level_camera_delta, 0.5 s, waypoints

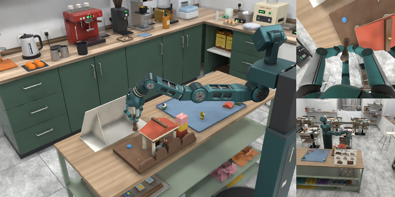R -106 842 1290, -9 100 1, 98 9 -19, 10, tips 0 -15 152, 11 6 152, -11 6 152. Base. Camera 1111, -2 49 87, 100 4 0

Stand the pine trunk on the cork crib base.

R510612444500489500490t500507497i491494495m510492494
